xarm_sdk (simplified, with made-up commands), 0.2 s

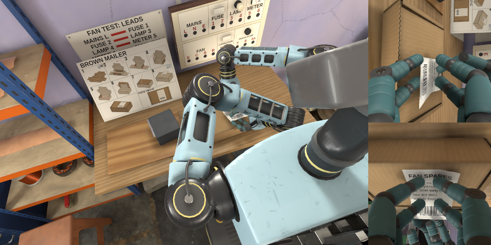R 459 -44 871, -41 4 -91, -1 -100 -4, 10, tips 18 -14 131, 19 12 131, -19 14 131, -19 -14 131. L 384 -33 892, 67 47 -57, 64 3 77, 16, tips 19 16 131, 19 -16 131, -19 -19 131, -19 16 131. Base. Camera -27 224 1559, 57 -6 -82, -28 -95 -12
right.set_servo_cartesian([458.5, -44.1, 870.9, -177.5, 24.4, 0.6])
right.set_gripper_position(75)
right.move_thumb(18.4, -14.0, 131.3)
right.move_index(18.6, 12.1, 130.9)
right.move_middle(-18.6, 14.3, 130.9)
right.move_ring(-18.6, -14.3, 131.0)
left.set_servo_cartesian([383.6, -32.9, 892.2, 126.6, -16.4, 113.2])
left.set_gripper_position(120)
left.move_thumb(18.9, 15.7, 130.6)
left.move_index(18.6, -16.2, 131.2)
left.move_middle(-18.6, -19.2, 130.8)
left.move_ring(-18.6, 16.0, 131.1)
base.move(0.0, 0.0, 0.0)

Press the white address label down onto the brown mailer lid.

right.set_servo_cartesian([458.1, -44.1, 862.1, -177.0, 25.1, 1.0])
right.set_gripper_position(165)
right.move_thumb(18.1, -13.7, 131.9)
right.move_index(18.6, 24.1, 134.9)
right.move_middle(-18.6, 14.2, 131.0)
right.move_ring(-18.6, -14.2, 131.1)
left.set_servo_cartesian([380.3, -33.0, 891.7, 126.8, -16.5, 113.1])
left.move_thumb(18.9, 15.3, 130.3)
left.move_index(18.6, -16.3, 131.1)
left.move_middle(-18.6, -16.2, 130.8)
left.move_ring(-18.6, 16.5, 131.0)
base.move(-0.1, -0.1, 0.0)
